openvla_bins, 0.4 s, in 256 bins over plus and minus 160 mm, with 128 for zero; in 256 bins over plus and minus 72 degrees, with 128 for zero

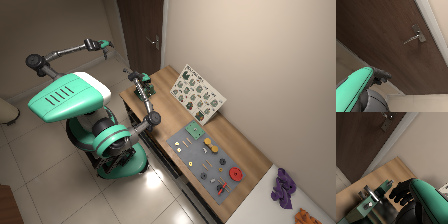R -201 -234 1305, -7 47 88, 56 -71 43, 54, tips 15 12 125, 21 81 125, 4 81 125, -13 82 122, -28 83 109. L -466 -475 1258, -1 28 96, -36 90 -26, 96, tips 15 12 123, 21 -106 124, 4 -106 125, -13 -107 122, -28 -104 102. Base. Camera 1187, 7 -46 -88

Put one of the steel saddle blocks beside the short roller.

155 143 80 129 124 121 143 128 128 128 128 128 128 128 128 128 128 128 128 128 128 128 128 128 128 128 128 128 255 128 128 128 128 128 128 128 128 128 128 128 128 128 128 128 128 128 128
